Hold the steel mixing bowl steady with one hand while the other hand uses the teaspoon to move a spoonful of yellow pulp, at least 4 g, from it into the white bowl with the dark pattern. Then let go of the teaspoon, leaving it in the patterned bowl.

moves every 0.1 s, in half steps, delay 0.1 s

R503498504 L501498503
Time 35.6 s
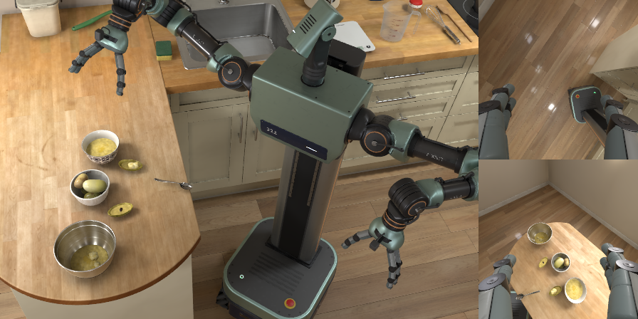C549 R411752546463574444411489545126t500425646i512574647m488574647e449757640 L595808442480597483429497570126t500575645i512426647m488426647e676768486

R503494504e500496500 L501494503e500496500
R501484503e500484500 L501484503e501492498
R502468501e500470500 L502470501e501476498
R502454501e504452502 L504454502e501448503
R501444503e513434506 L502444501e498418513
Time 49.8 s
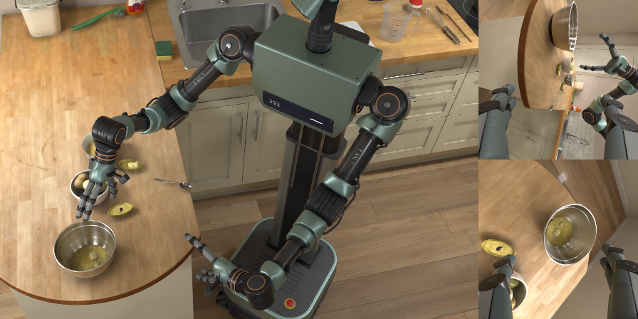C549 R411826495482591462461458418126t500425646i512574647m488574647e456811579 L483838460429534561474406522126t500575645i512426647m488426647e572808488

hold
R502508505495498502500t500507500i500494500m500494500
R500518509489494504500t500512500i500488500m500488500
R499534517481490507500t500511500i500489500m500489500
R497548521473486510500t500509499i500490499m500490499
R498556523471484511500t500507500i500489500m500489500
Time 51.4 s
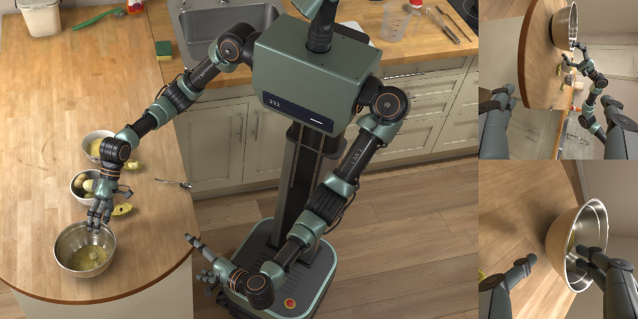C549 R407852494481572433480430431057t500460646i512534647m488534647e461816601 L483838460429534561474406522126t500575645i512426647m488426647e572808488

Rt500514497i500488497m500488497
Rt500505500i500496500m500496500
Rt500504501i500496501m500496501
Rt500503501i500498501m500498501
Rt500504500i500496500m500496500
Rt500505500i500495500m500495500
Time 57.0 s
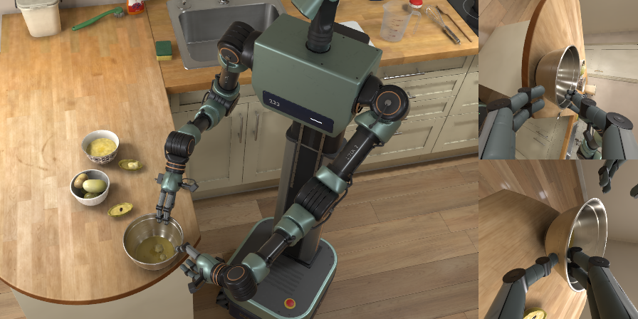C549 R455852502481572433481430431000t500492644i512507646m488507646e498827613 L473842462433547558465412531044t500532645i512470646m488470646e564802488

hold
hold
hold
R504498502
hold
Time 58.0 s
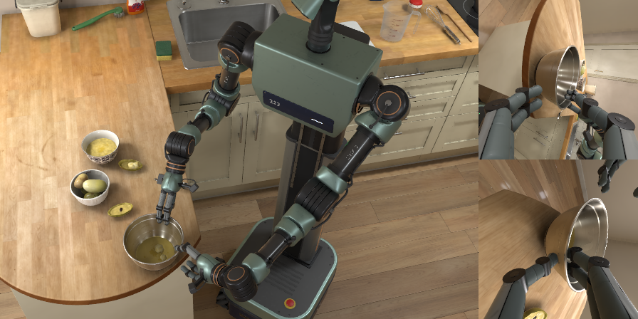C549 R456852502482572433481430431000t500492644i512507646m488507646e498827613 L473843462433547558465412531049t500534645i512467647m488467647e564802488

Rt500511497i500487494m500487494
Rt500485507i500514504m500516505
Rt500453507i500551505m500542507
Rt500438501i500561501m500565500
Rt500453497i500543499
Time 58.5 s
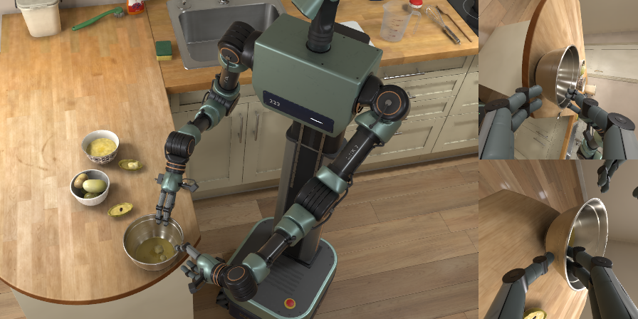C549 R455852502481571433481430431029t500476651i512522651m488521651e497827613 L474843462433547558465412531049t500534645i512467647m488467647e564802488

Rt500475493i500526494
Rt500488495i500513496m500512496
hold
Rm500502499
R504496502t500505500i500496499m500496499
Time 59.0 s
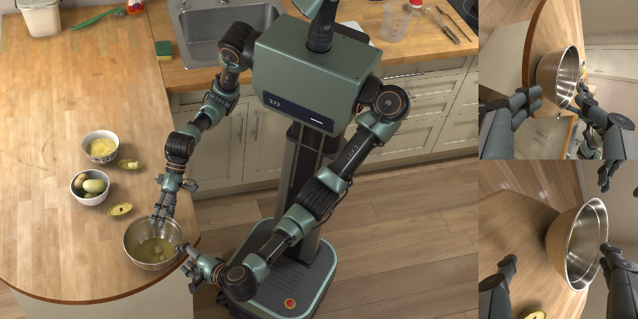C549 R455852502481571432481430431126t500426646i512573647m488573647e498827613 L473843462433547558465412531049t500534645i512467647m488467647e564802488

R504488506502500501500t500513500i500489499m500488499 L500500504
R506476512t500512500i500489499 L497502507
R508462521t500510500i500489500m500489500 L493504510
R508450526t500507500i500488500m500488500 L490508513
R507450528501496503500t500506500i500488500m500488500 L488510516
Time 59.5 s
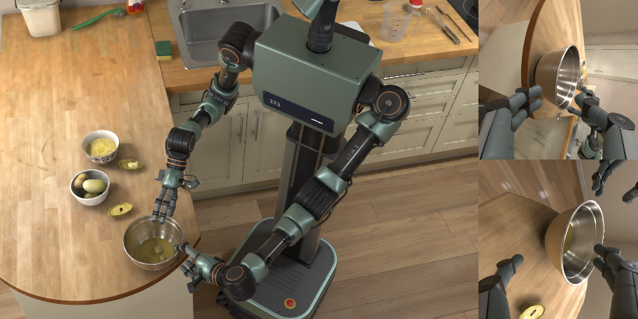C549 R456848504481572433481430431106t500438646i512561647m488561646e495826615 L472843463433547558465412531049t500534645i512467647m488467647e564802488

R505460527505490504500t500505500i500489500m500488500 L486510516
R504478524507480508500t500506499i500488496m500488496 L486512516
R501494521509474513500t500507500i500488492m500488492 L487512514
R500502518511468514500t500508500i500487486m500486485 L487510514
R499504515511466514500t500509498i500488488m500488488 L490508513499500497500
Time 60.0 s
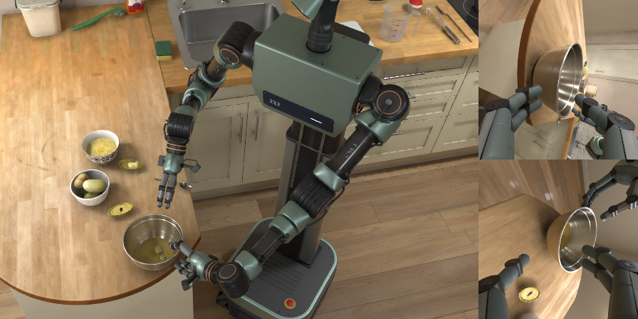C549 R457840511485574435495433426076t500448646i512541643m488541643e481819624 L468847467433547558465412531049t500534645i512467647m488467647e561800488

R499506517512466517500t500509494i500489492m500489492 L493506510
R498508519512466517500t500509490i500490496m500490497 L497502505
R500506520511466514500t500511487i500490499m500489499 L503500504
R500506520511464514500t500511489i500495500m500495500
R500506520511464514500t500509493i500495500m500495500
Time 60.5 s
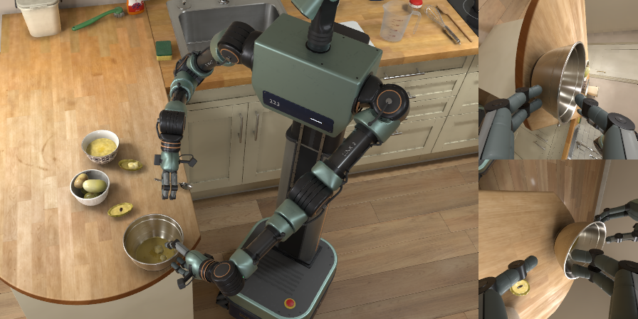C549 R456842515494579440527443423043t500463636i512524631m488523631e468809629 L466849469434548558464412531049t500534645i512467647m488467647e559797488

R498506519511466514500t500507498i500496500
R497506521511466514500t500506500
R499506522509464513500t500506500
R499506522509464513500t500504499i500499499m500499499
R499504522509464513500t500508496i500494497m500494497
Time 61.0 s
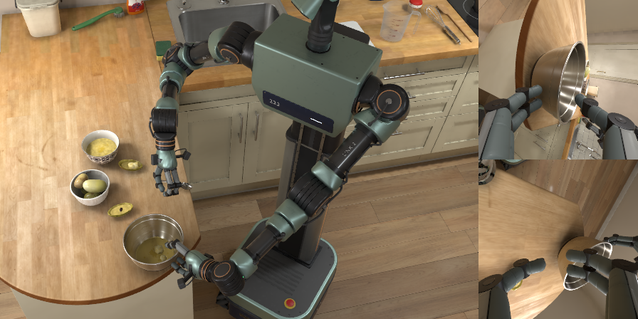C549 R455845520503585447558456432026t500475630i512518631m488518631e459801631 L466849469434548558464412531049t500534645i512467647m488467647e560798488

R497504521509464513500t500501500i500499500m500499500
R496506522509464513500t500506499i500496499m500495499
R499506522507464512500t500501502i500503502m500503502
R499504522507464512500i500503501
R498504523507464512500
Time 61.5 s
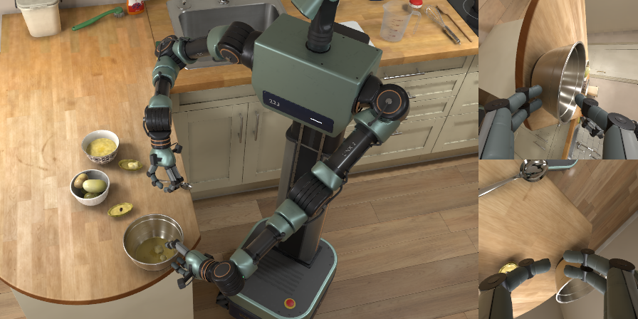C549 R454847526508589456582469453016t500482628i512515630m488515629e454795631 L466849469434548558464412531049t500534645i512467647m488467647e560798488

R498504523507464512500
R497506525507462512500
R498504523506462512500
R496504522506464512500
R498504523506464512500
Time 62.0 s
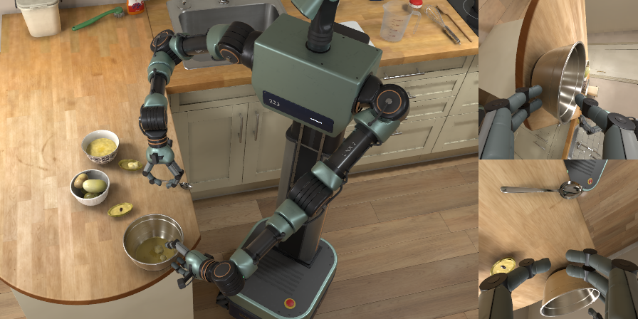C549 R453849532512593465597481482020t500481629i512518631m488518631e451790632 L466849469434548558464412531049t500534645i512467647m488467647e560798488

R497504525506462512500
R497504525506462510500
R497506525506462510500
R498504523506462510500
R498504523506464510500
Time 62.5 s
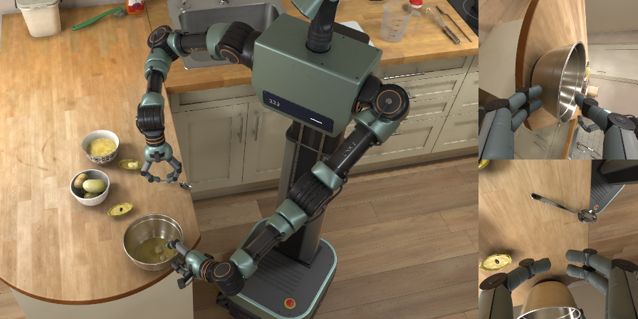C549 R452851538513596475598490516020t500481629i512518631m488518631e449786632 L466849469434548558464412531049t500534645i512467647m488467647e560798488

R498504523506464510500
R497504525506464510500
R499504526506462510500
R497504525504462511500
R497504525505462509500
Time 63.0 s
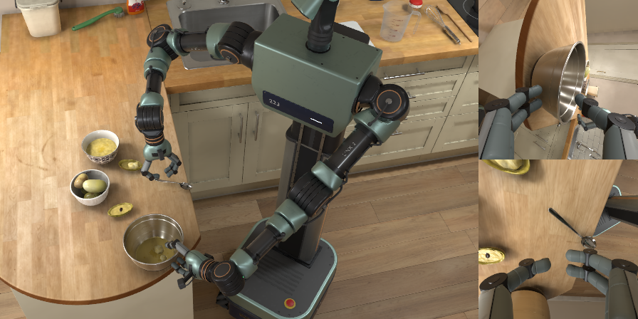C549 R450853545512598485588497548020t500481629i512518631m488518631e448785632 L466849469434548558464412531049t500534645i512467647m488467647e560798488

R497504525506462510500
R498504523506464510500
R498504523505464509500
R497504525506462507500
R498502523507464508500
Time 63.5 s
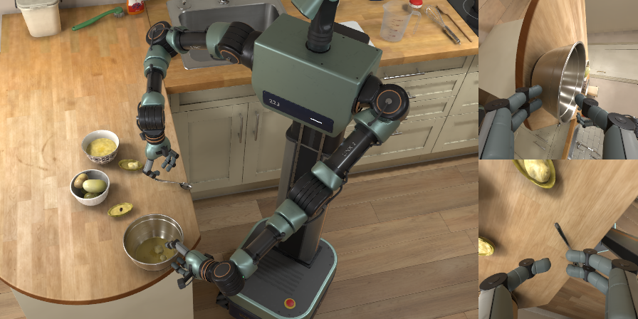C549 R449855551507599493566500575020t500481629i512518631m488518631e448782633 L466849469434548558464412531049t500534645i512467647m488467647e560798488

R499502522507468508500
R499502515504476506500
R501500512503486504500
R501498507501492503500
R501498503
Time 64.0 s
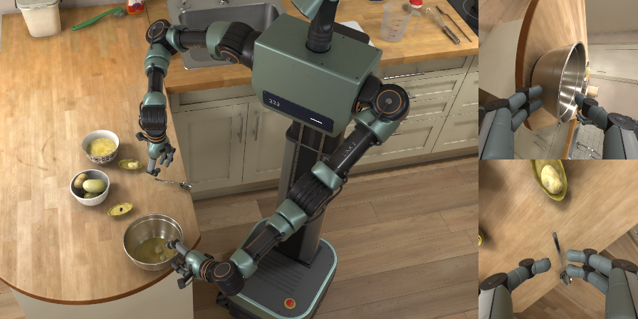C549 R448856555503600499545499589020t500481629i512518631m488518631e448782634 L466849469434548558464412531049t500534645i512467647m488467647e560798488

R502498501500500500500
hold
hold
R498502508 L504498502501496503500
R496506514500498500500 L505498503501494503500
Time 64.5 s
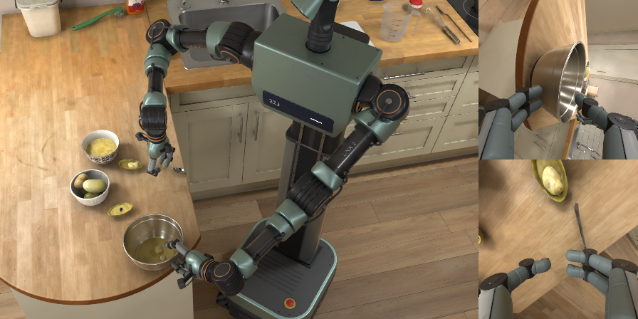C549 R448856556503600499544499590020t500481629i512518631m488518631e448782634 L466849469434548558464412531049t500534645i512467647m488467647e560798488

R492512523500494500500 L507500503500494500500
R489516528498492499500 L507500503500494500500
R491512524e441368452
R498506513498496499500e450392441
R503502504e474444461
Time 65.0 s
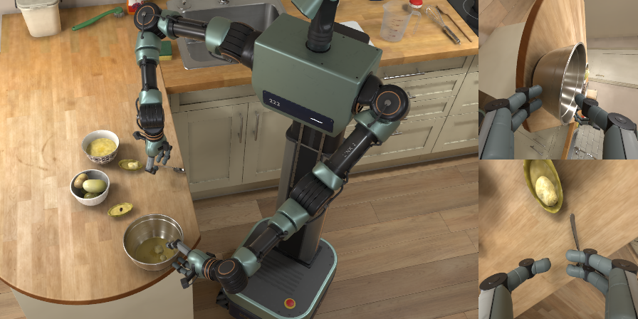C549 R445860561503600499540500592020t500481629i512518631m488518631e438761630 L466850469431547555463412529049t500534645i512467647m488467647e562803492

R504498502500500500500e492482485
Re499498497
hold
hold
hold
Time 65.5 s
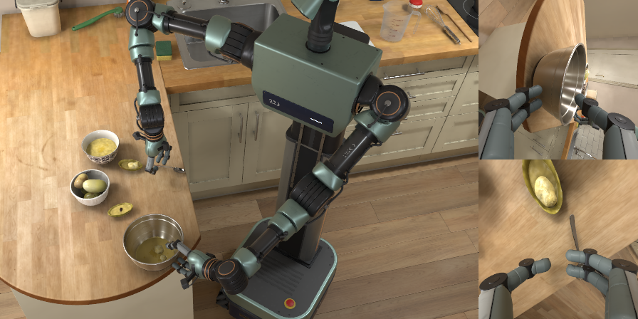C549 R445860561503600499539500592020t500481629i512518631m488518631e435754625 L466850469431547555463412529049t500534645i512467647m488467647e562803492

hold
L502498501
hold
hold
hold
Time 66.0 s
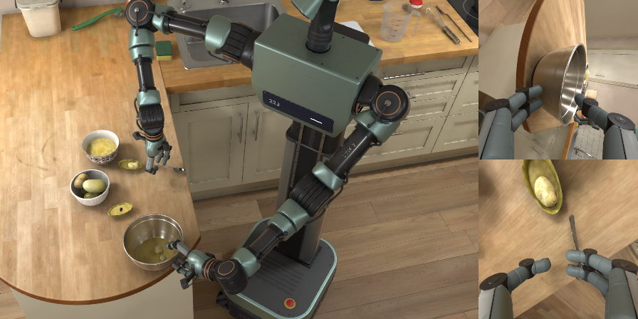C549 R445860561503600499539500592020t500481629i512518631m488518631e435754625 L466850469431547555463412529049t500534645i512467647m488467647e561803492

R504498502e492478481
Re480454458
Re479442441 Le499484493
Re479442437 Le498478490
Re483448437 Le496474489
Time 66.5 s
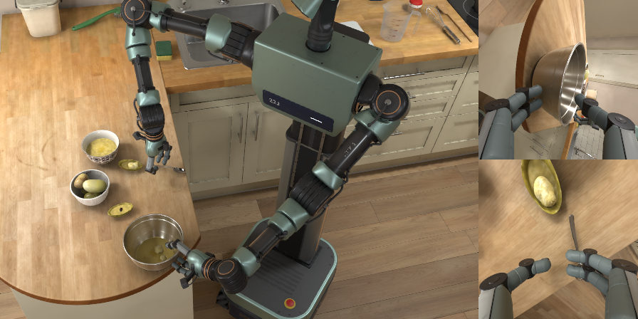C549 R445860561503600499539500592020t500481629i512518631m488518631e432746618 L466850469431547555463412529049t500534645i512467647m488467647e561801491

Re487454439 L504498502e497470488
Re490460442 Le495468487
Re493468450 Le495468487
Re495476460 Le495472487
Re498484472 Le496478489
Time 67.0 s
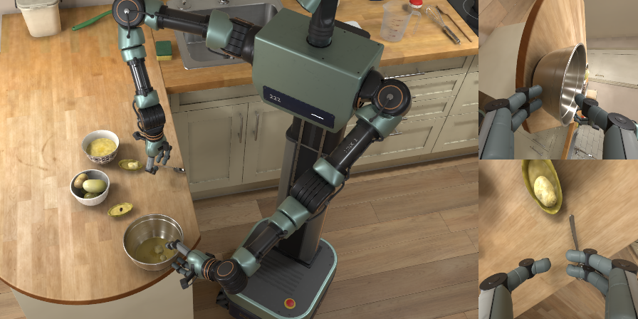C549 R445860561503600499539500592020t500481629i512518631m488518631e429735604 L466850469431547555463412529049t500534645i512467647m488467647e561795489

hold
hold
hold
hold
R499496502
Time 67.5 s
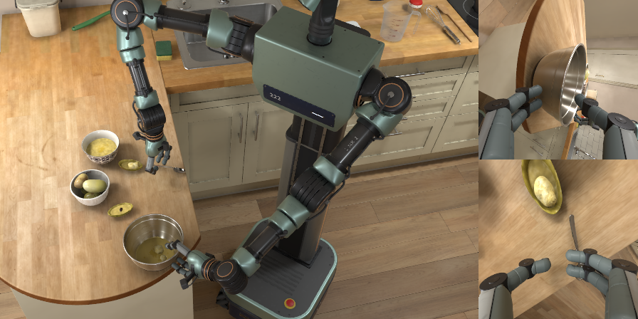C549 R445860561503600499539500592020t500481629i512518631m488518631e429734601 L466850469431547555463412529049t500534645i512467647m488467647e560793488

R494496504499500502500
R488496507498500504500
R483498512499500506500
R480498515499500506500
R479498517500500504500e510524549
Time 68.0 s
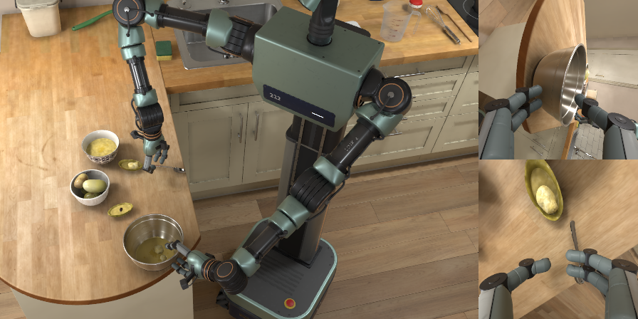C549 R442860562501600498539501592020t500481629i512518631m488518631e430736607 L466850469431547555463412529049t500534645i512467647m488467647e560792488

R479500517500502504500
R483504518500502504500
R487506518e527552566
R493508519e532560568
R502510519e534562558
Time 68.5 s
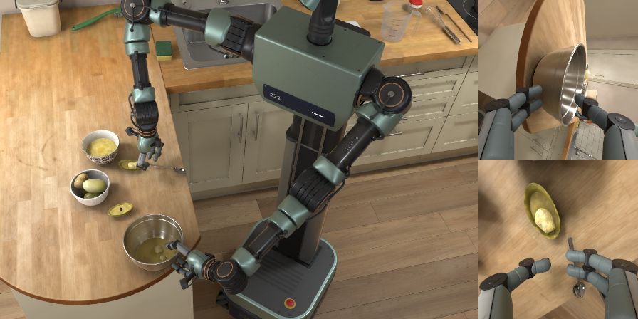C549 R436862566498600498540503592020t500481629i512518631m488518631e434746623 L466850469431547555463412529049t500534645i512467647m488467647e560792488

R508510517501498498500e531560546
R510512511502498496500e535560539
R513512506502498496500
R516510503500500496500
R516508503500500496500
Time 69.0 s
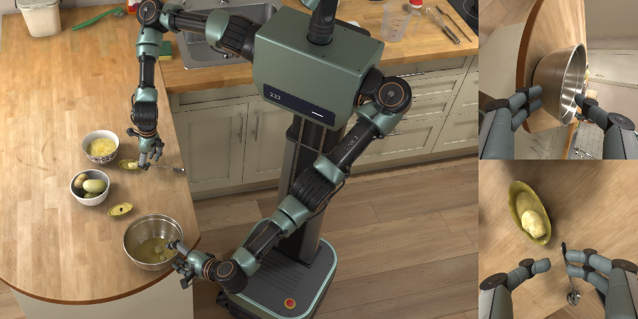C549 R437866569500600499539501592020t500481629i512518631m488518631e443762635 L466850469431547555463412529049t500534645i512467647m488467647e560792488

R513506502
R508502502501498498500
hold
hold
R503500504 Lt500497500i500504500m500504500
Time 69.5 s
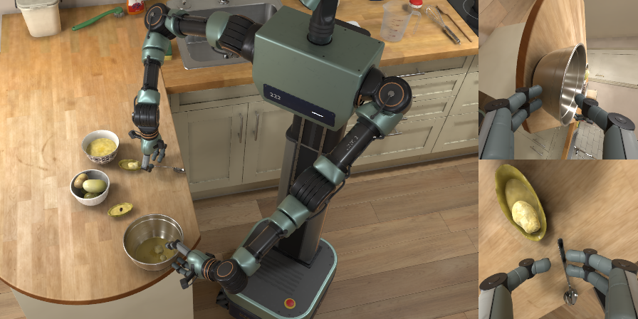C549 R440868569503600499538500592020t500481629i512518631m488518631e447768638 L466850469431547555463412529049t500534645i512467647m488467647e560792488

R501504507 Lt500495500i500505500m500505500
R501510512 Lt500495500i500505500m500505500
R500514513 L505496503t500495500i500506500m500506500
R500512509497500501500 Lt500495500i500505500m500505500
R500506504 Lt500495500i500505500m500505500
